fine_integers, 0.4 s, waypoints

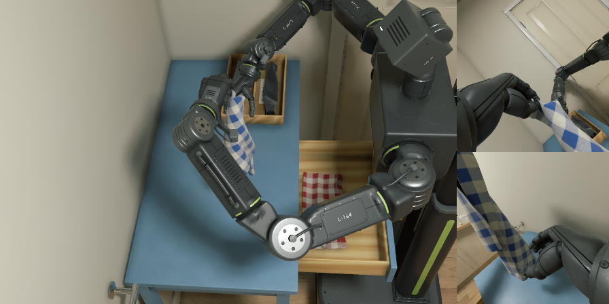R 475 -86 1025, -28 79 -55, 94 34 0, 35, tips 13 16 104, 18 62 105, 4 63 105, -10 63 102, -23 65 92. L 488 29 1246, -14 -66 -74, 16 72 -67, 0, tips 13 -38 102, 18 -48 105, 3 -47 104, -11 -43 102, -23 -45 92. Base. Camera 335 890 2154, 12 -60 -79, -99 -9 -8
47492,-8582,102517,-12891,-18251,-6968,3455,1259,1551,10414,1773,6249,10524,382,6281,10535,-1040,6291,10228,-2338,6540,9192,48805,2943,124584,-3099,-28492,10966,0,1283,-3781,10217,1821,-4824,10543,293,-4670,10367,-1065,-4318,10233,-2335,-4524,9171,0,0,0

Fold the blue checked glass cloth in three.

47480,-8589,102524,-12890,-18251,-6970,3469,1273,1580,10416,1772,6253,10522,384,6285,10532,-1039,6306,10232,-2333,6556,9191,48804,2943,124593,-3098,-28490,10966,0,1466,-4872,9721,1723,-3876,10197,316,-4547,10327,-1065,-4313,10234,-2328,-4521,9172,13,-5,2
